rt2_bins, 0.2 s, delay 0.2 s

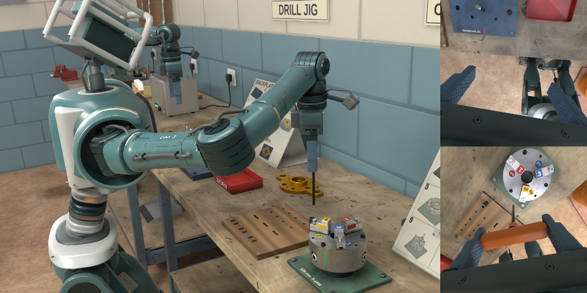R 474 -310 262, 1 1 -100, -44 -90 -1, 83. L 269 318 312, 0 0 -100, 0 -100 0, 110. Base. Camera 48 -1234 628, 22 93 -31, 97 -25 -7

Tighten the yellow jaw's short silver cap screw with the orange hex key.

0 127 126 121 128 127 126 85 128 128 128 128 128 128 0 128 128 128
